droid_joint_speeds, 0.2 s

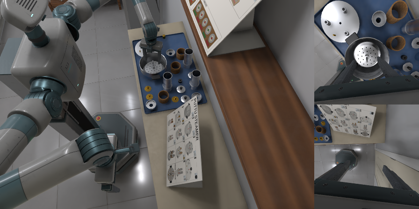R joints 12 119 4 121 -57 89 -151, 370 -475 474, 0 0 -100, 0 -100 0, 128. L joints 87 57 -110 124 -104 72 -38, 473 291 116, 0 0 -100, 95 -30 0, 82. Torso joints 854. Base. Camera 531 -618 1209, -3 47 -88, 100 -1 -4

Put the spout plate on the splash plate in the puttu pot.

[0.00, 0.00, 0.00, 0.01, 0.00, 0.00, 0.00, 0.00, 0.15, 0.29, -0.06, 0.06, 0.09, 0.02, -0.09, 0.05, 0.002, 0.000, 0.000, 0.00]
